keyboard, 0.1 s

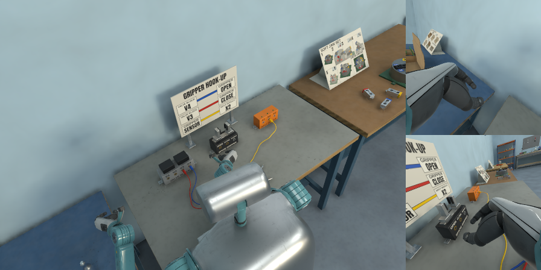R -48 1166 970, -42 59 69, 85 0 52, 16, tips 15 25 124, 15 68 125, 7 44 74. L -557 1072 615, -11 57 81, 99 0 13, 15, tips 15 -26 124, 15 -68 125, 6 -43 74. Base. Camera 1301, -10 72 69, 99 14 0

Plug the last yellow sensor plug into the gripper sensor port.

R> x1 B -1 -26 0.0
